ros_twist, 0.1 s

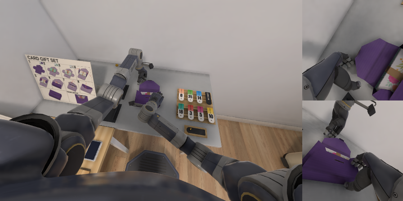R 485 55 33, 32 -5 -95, 93 -20 32, 61, tips 15 9 125, 21 85 126, 4 85 126, -12 85 121, -27 87 109. L 646 187 35, -40 17 -90, -86 28 43, 60, tips 15 -9 124, 21 -84 125, 4 -84 125, -12 -85 122, -28 -87 109. Base. Head 10 57. Camera 102 13 643, 53 9 -84, 17 -98 0

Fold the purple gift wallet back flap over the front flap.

right_twist: {linear: {x: 0.000, y: 0.000, z: 0.000}, angular: {x: 0.00, y: 0.00, z: 0.00}}
right_gripper: {position: 0.059}
right_thumb: {thumb_x: 0.000, thumb_y: 0.000, thumb_z: 0.000}
right_index: {index_x: 0.000, index_y: 0.000, index_z: 0.000}
right_middle: {middle_x: 0.000, middle_y: 0.000, middle_z: 0.000}
right_ring: {ring_x: 0.000, ring_y: 0.000, ring_z: 0.000}
right_little: {little_x: 0.000, little_y: 0.000, little_z: 0.000}
left_twist: {linear: {x: -0.065, y: -0.006, z: 0.007}, angular: {x: 0.00, y: 0.00, z: 0.00}}
left_gripper: {position: 0.060}
left_thumb: {thumb_x: 0.000, thumb_y: 0.000, thumb_z: 0.000}
left_index: {index_x: 0.000, index_y: 0.000, index_z: 0.000}
left_middle: {middle_x: 0.000, middle_y: 0.000, middle_z: 0.000}
left_ring: {ring_x: 0.000, ring_y: 0.000, ring_z: 0.000}
left_little: {little_x: 0.000, little_y: 0.000, little_z: 0.000}
cmd_vel: {linear: {x: 0.000, y: 0.000}, angular: {z: 0.00}}
head: {pan: 0.00, tilt: 0.00}
